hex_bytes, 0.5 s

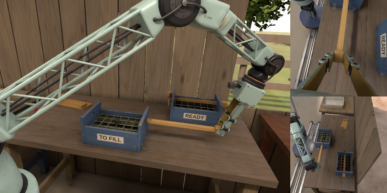R 370 453 787, -34 94 6, 19 0 98, 35. Base. Camera 580, 2 37 93, 100 -4 0

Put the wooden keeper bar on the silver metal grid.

87380582B8068087F3DD4800800800
